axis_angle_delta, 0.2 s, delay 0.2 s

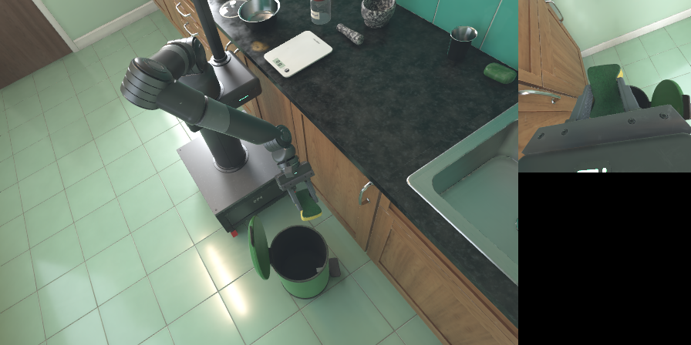R 668 61 769, 74 -8 -67, -11 -99 0, 45. Camera 1086 -159 1722, -53 14 -83, 51 84 -19

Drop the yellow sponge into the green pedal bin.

position: 0.0 -3.8 -10.2; rotation: -0.05 0.10 -0.99 0.8; gripper: 4.3
